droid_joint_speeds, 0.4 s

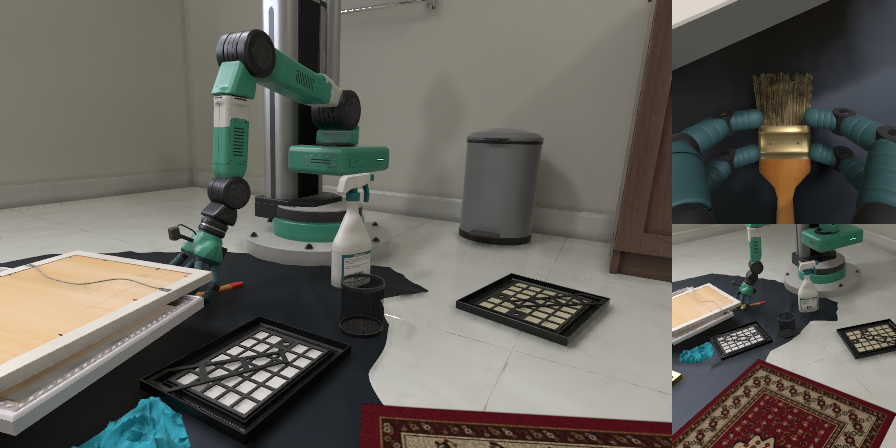R joints 89 70 104 13 -24 88, 51 -568 12, -8 -49 -87, -99 16 0, 32, tips 18 -24 131, 18 24 131, -18 30 132, -18 -30 132. Torso joints 139. Camera 772 -1086 367, -53 82 -22, 84 55 2

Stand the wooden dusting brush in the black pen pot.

[0.03, -0.20, 0.33, -0.11, -0.15, 0.07, 0.75, 0.000, 0.000, 0.000, 0.000, 0.000, 0.000, 0.000, -0.005, -0.005, 0.000, 0.008, -0.005, 0.000]
